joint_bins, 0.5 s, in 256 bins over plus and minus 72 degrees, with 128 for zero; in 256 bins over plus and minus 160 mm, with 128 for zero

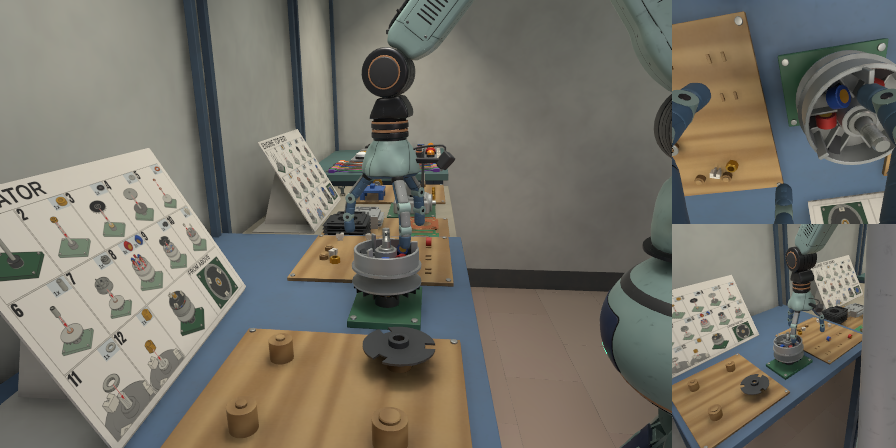R joints -10 16 117 -2 40 -59, 407 71 111, 0 0 -100, 34 94 0, 130, tips 0 -73 147, 63 36 146, -63 36 147. Torso joints 287. Base. Camera 97 789 342, 48 -83 -27, -87 -49 -4

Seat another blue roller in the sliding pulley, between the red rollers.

128 131 128 128 125 128 234 128 128 128 128 128 128 128 128 128 128 128 128 128
